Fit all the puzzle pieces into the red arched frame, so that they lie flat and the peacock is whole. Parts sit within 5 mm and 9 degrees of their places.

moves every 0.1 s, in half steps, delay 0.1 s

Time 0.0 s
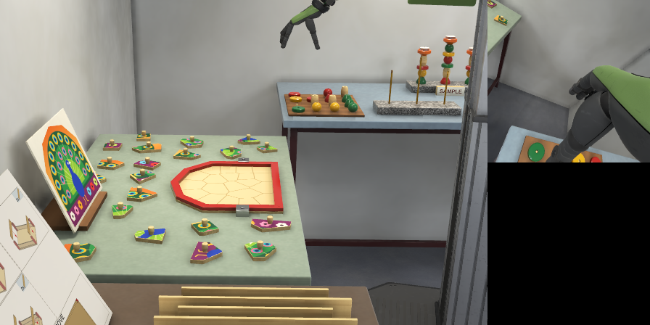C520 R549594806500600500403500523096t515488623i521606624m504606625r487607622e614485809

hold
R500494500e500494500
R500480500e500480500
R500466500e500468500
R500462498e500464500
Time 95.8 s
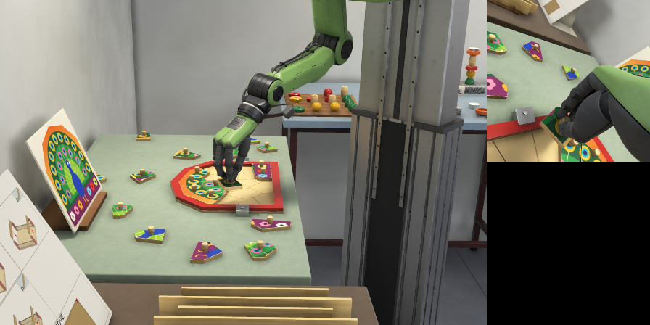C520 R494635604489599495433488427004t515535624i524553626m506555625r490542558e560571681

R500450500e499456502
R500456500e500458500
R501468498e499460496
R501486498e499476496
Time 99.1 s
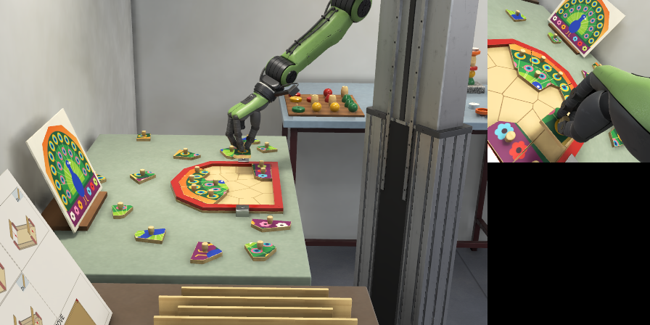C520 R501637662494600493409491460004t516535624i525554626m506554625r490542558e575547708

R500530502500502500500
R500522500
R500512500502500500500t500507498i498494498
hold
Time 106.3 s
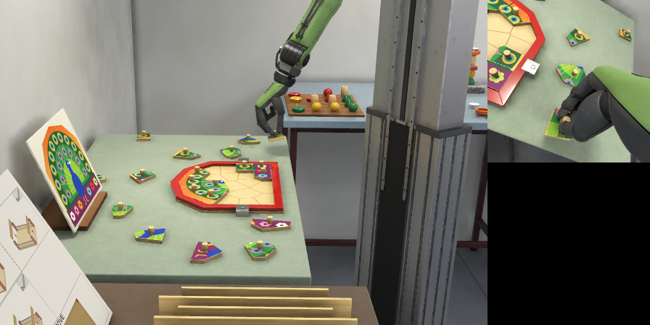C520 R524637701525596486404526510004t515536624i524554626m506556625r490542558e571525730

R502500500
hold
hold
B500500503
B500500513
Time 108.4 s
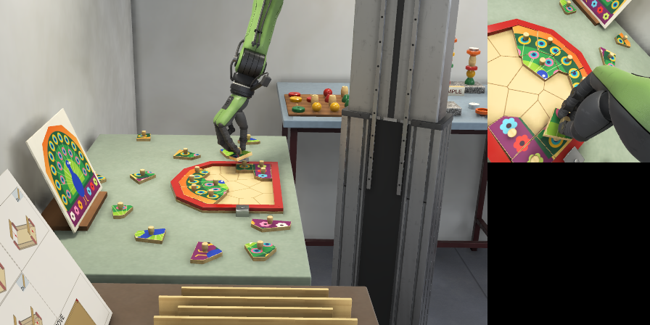C520 R498637660528596501412526461004t515536625i524554626m506556625r490542557e525525709

hold
hold
R501498498501504498500
R501496498501512498500
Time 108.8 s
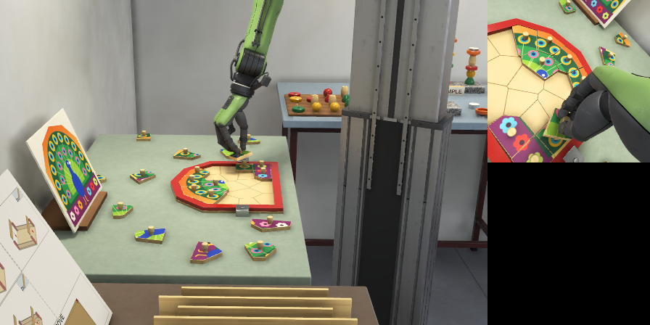C520 R498637661529596501412527461004t515536625i524554626m506556625r490542557e525525709

R502496497503526495500
R503498495506538494500
R504498493506552494500
R505498491507560495500
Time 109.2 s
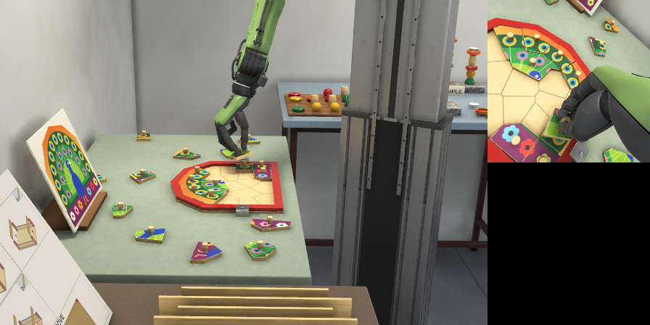C520 R499637660532595497406530483004t515536625i524554626m506556625r490542557e526526709

R506500490509566496500
R507500492508568498500
R507500492507570500500
R508500491508570502500
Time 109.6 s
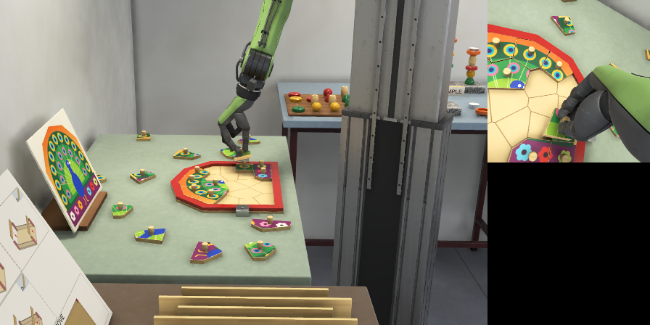C520 R500637658529595486411532531004t515536625i524554626m506556625r490542557e530531706

R507500488510570503500
R508500491511568504500
R509498489512568507500
R509498489514570508500
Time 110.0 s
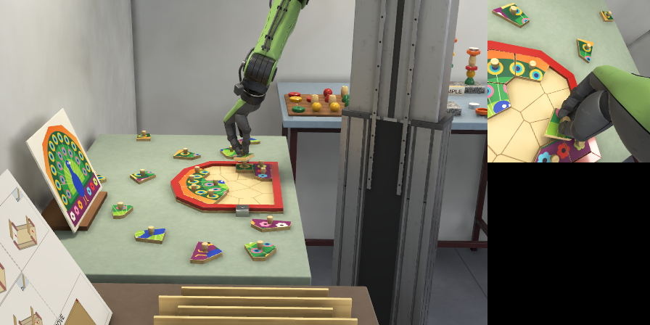C520 R501637656518596481438526574004t515536625i524554626m506556625r490542557e535539701

R510500487516568509500
R510500487517566510500
R507500488519562511500
R507502488519556511500
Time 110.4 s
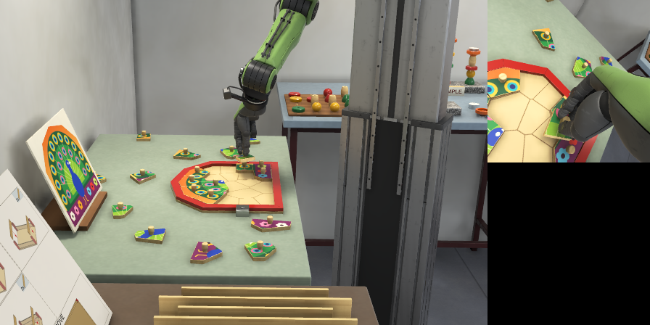C520 R502637653502599487481513597004t515536625i524554626m506556625r490542557e538548691

R506506490518544508500
R505512491515534506500
R503522495508520502500
R501528498502510501500
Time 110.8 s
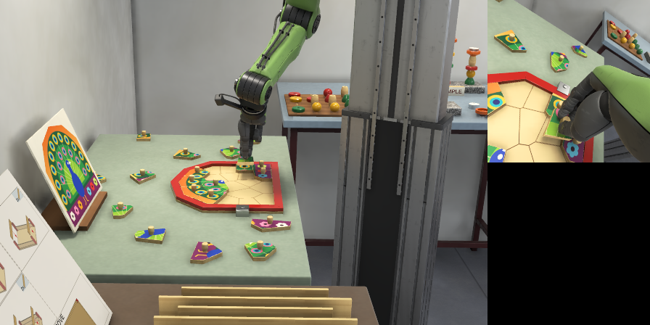C520 R503639652494600499511501599004t515536625i524554626m506556625r490542557e538555681

R500526500
R500520500
R500510500501500498500
hold
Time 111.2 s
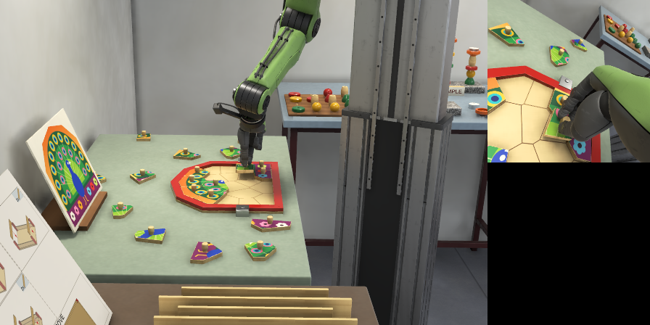C520 R503644652494600500514501599004t515536625i524554626m506556625r490542557e538557677

hold
R500500500
R500502500
R498504499498498499500
R498508499499496497500
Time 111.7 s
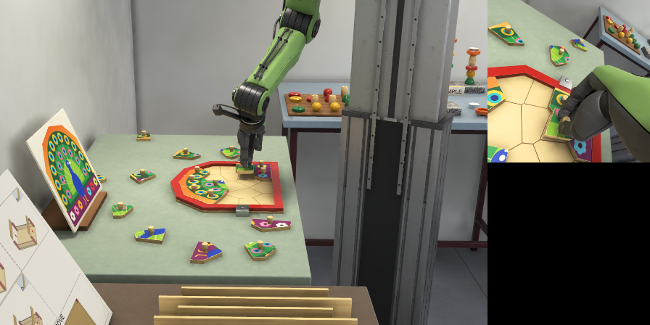C520 R503644652494600500514501599004t515536625i524554626m506556625r490542557e537558677

R498510499
R500508500
R502508501498500499500
R503508502
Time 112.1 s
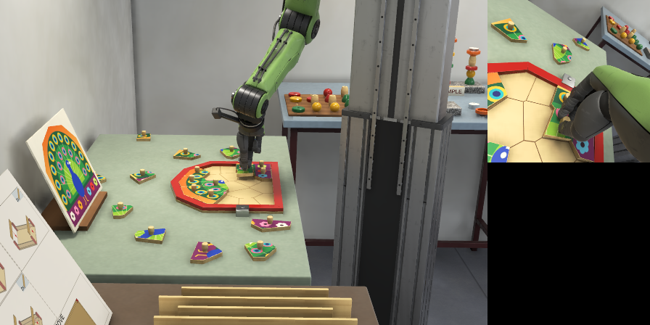C520 R503646651496600500512501599004t515536625i524554626m506556625r490542557e537558676

R503508502
R502506501t501508498m500498500
R502504501
R500504500
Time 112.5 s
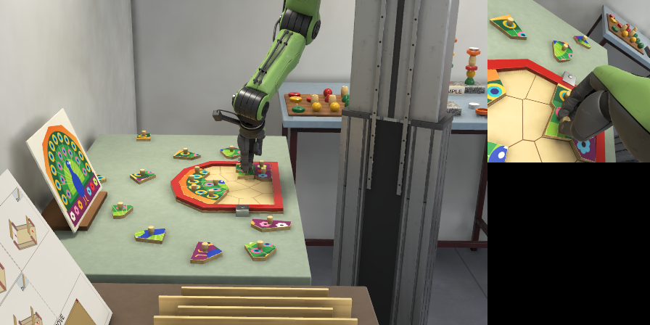C520 R503648652496600499512501599004t515536625i524554626m506556626r490542557e537558676

hold
R500500500
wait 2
R500502500t501504499i499497499m500499499
Rt501500500i500501500m500499500
Rt500498500i500502500m500502500
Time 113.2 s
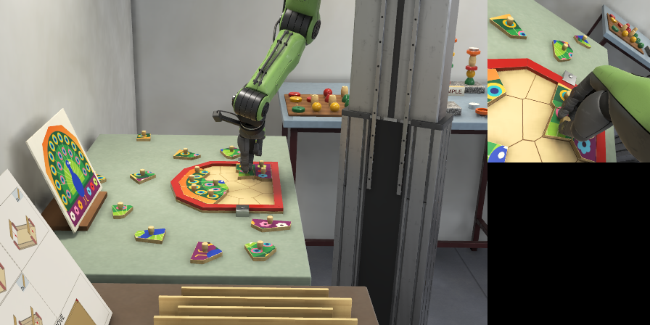C520 R504648652496600499512501599005t515535625i524554626m506556626r490542557e537558675

R500500500t500497500i500503500m500503500
R500492500t500496500i500504500m500504500
R500480500500498500500t500493500i500510500m500508500r500499502
R498470503502496501500t500488500i500515500m500514500r500499505
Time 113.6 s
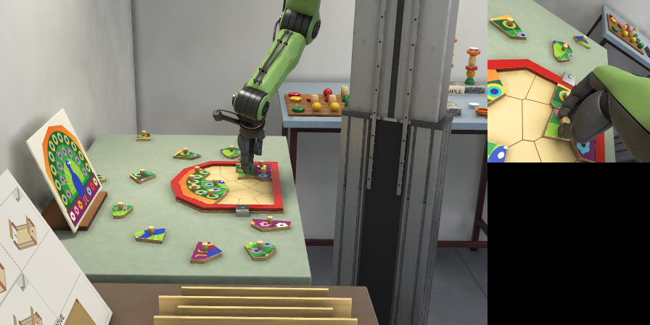C520 R504647652496600499512501599012t515532625i524558626m506559626r490542557e537558676

R492468509501494503500t500491499m500512499r500499505
R476476525500488504500m500507499r500499506
R457488542499480506500
R435496564498468508500r500500503
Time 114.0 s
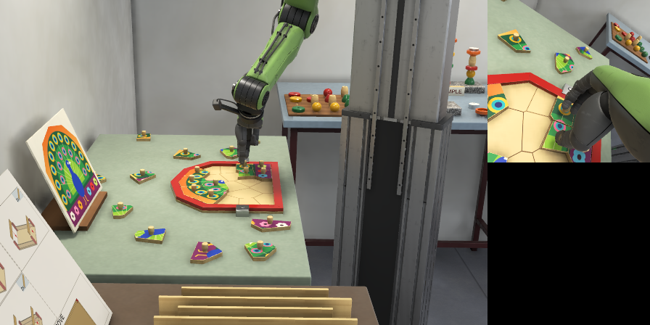C520 R500641656494600499505501600035t515522624i524572626m506572625r490540564e536555681

R419498580499458506500
R409498590501454505500r500500501
R405498593501452505500
R406498591503454502500
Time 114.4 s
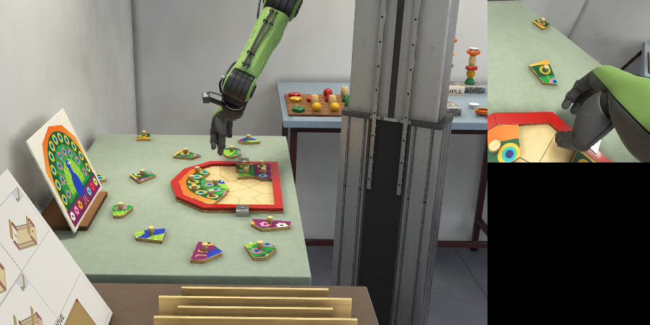C520 R482641673490599496474501597036t515522624i524572626m506572625r490540566e527545693

R410496589506458501500
R422496575504466500500
R436496558504476500500
R460496537503486502500
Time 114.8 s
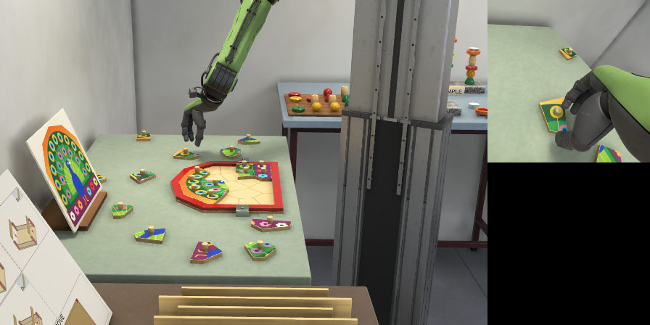C520 R465641690491600496448499585036t515522624i524572626m506572625r490540566e516535699

R478496518502494501500
hold
hold
R500498500500500500500
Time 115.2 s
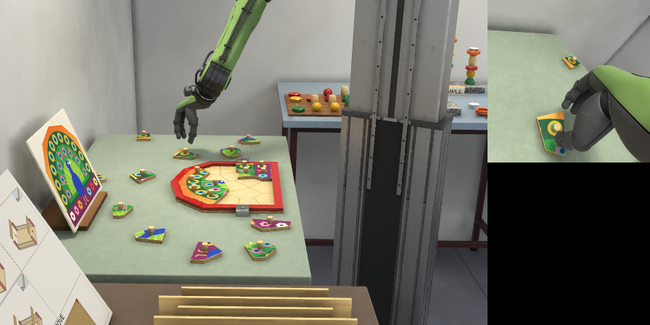C520 R461641694491600497444498583036t515522624i524572626m506572625r490540566e514534700

hold
R500502500t500503500i500494499m500496500
R500512500t500504500i500493499m500495500
R500524500499500497500
R500530500499500497500t500503500i500496500m500495500
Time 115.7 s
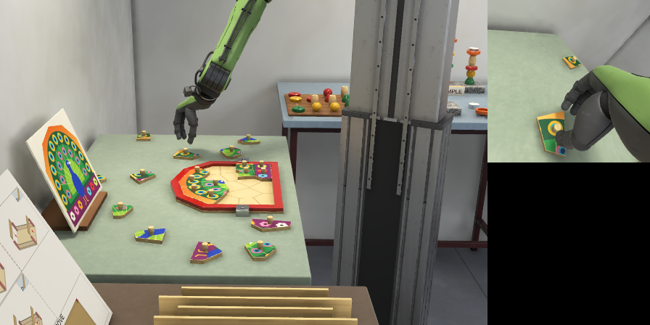C520 R460642694491600497444498583030t515524624i524568625m506569625r490540566e514535699

R500528500499502497500t500503500i500496500m500495500
R500522500499502497500i500496500m500495500
R501518498t500503500i500496500m500495500
R500510500t500503500i500496500m500495500
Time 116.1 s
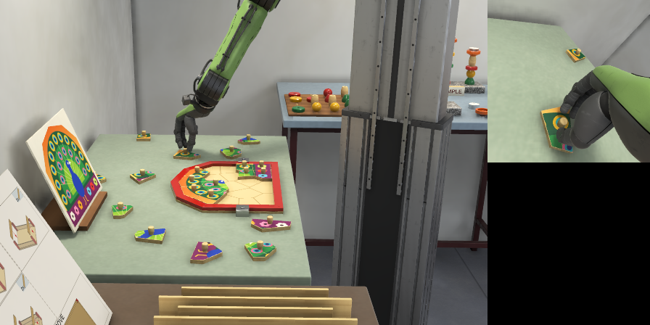C520 R460648694494600496444500583021t515527624i524562625m506563625r490540566e515540695

R500504500t500503500i500496500m500495500
Rt500503500i500496500m500495500
Rt500504500i500496500m500495500
Ri500495500m500495500
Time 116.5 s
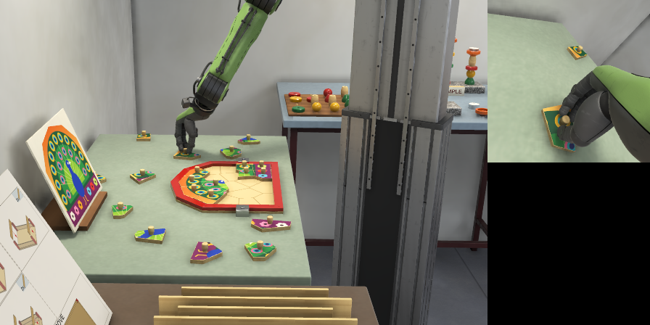C520 R460649694494600496444500583012t515530624i524558625m506557625r490540566e515541694

Rt500504500i500495500m500495500
Rt500499500i500495500
R500498500t500504499i499499499m500499499
R500488500t501508498i498498498m500498498r500500497
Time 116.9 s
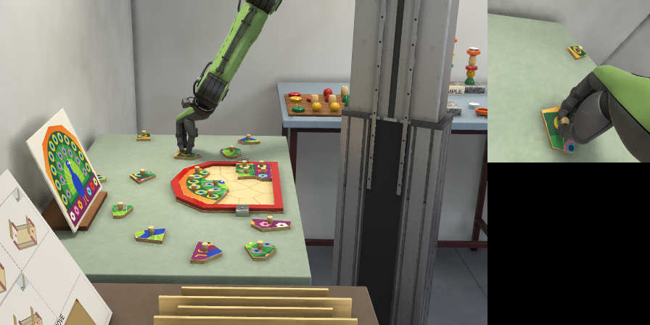C520 R460649694494600496444500583006t515532624i525554626m506553626r490540566e515541694

R500476500501498503500i499500499
R500460500500498504500t501508498i499496499m500496499r500500497
R501452498500496504500r500500497
R506454490502490501500m499496498r500500497
